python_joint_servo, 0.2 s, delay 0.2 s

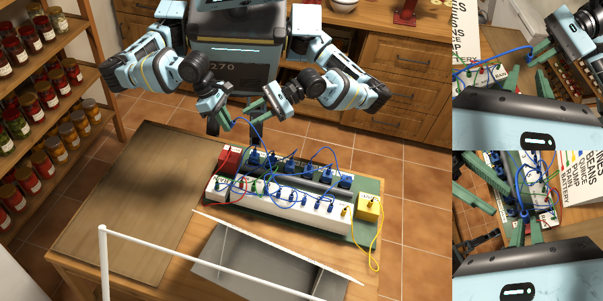R joints 117 24 -69 98 -87 82 3, 513 2 264, 16 47 -87, 95 -32 0, 13. L joints 91 48 -50 123 -94 49 25, 492 65 285, 37 -85 -39, -79 -50 36, 34. Torso joints 418. Base. Camera 1320 56 1023, -68 -5 -73, -8 100 1
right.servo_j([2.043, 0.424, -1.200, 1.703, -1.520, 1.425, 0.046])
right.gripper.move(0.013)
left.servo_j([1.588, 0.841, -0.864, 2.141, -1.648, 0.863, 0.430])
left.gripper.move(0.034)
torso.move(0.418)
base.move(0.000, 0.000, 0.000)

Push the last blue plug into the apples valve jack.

right.gripper.move(0.000)
left.servo_j([1.640, 0.722, -0.901, 2.048, -1.705, 0.888, 0.455])
